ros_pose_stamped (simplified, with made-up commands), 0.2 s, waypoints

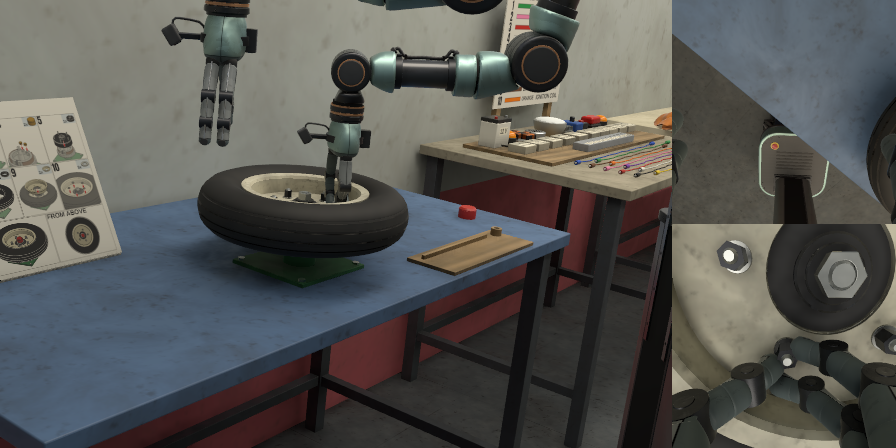R 457 -251 135, 0 -1 -100, 18 -98 1, 0, tips 0 -9 144, 12 12 147, -12 -3 141. L 638 91 314, 0 0 -100, 0 -100 0, 126, tips 0 75 145, 12 -74 147, -12 -74 147. Base. Camera 506 1303 528, -3 -96 -27, -100 1 9
right_pose: {position: {x: 0.4570, y: -0.2509, z: 0.1346}, orientation: {x: 0.996, y: 0.089, z: 0.001, w: 0.003}}
right_gripper: {position: 0.0000}
right_thumb: {thumb_x: 0.0000, thumb_y: -0.0088, thumb_z: 0.1442}
right_index: {index_x: 0.0115, index_y: 0.0123, index_z: 0.1469}
right_middle: {middle_x: -0.0115, middle_y: -0.0030, middle_z: 0.1415}
left_pose: {position: {x: 0.6378, y: 0.0906, z: 0.3142}, orientation: {x: -1.000, y: -0.001, z: 0.001, w: 0.001}}
left_gripper: {position: 0.1261}
left_thumb: {thumb_x: 0.0000, thumb_y: 0.0751, thumb_z: 0.1454}
left_index: {index_x: 0.0115, index_y: -0.0741, index_z: 0.1465}
left_middle: {middle_x: -0.0115, middle_y: -0.0741, middle_z: 0.1465}
base: {forward: 0.0000, left: 0.0000, turn_left: 0.000}

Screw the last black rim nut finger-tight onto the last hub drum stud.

right_pose: {position: {x: 0.4569, y: -0.2506, z: 0.1349}, orientation: {x: 0.996, y: 0.086, z: 0.000, w: 0.000}}
right_thumb: {thumb_x: 0.0000, thumb_y: 0.0017, thumb_z: 0.1392}
right_index: {index_x: 0.0115, index_y: 0.0003, index_z: 0.1419}
right_middle: {middle_x: -0.0115, middle_y: -0.0066, middle_z: 0.1395}
left_pose: {position: {x: 0.6375, y: 0.0906, z: 0.3143}, orientation: {x: -1.000, y: -0.001, z: 0.001, w: 0.000}}
base: {forward: 0.0000, left: 0.0001, turn_left: 0.000}
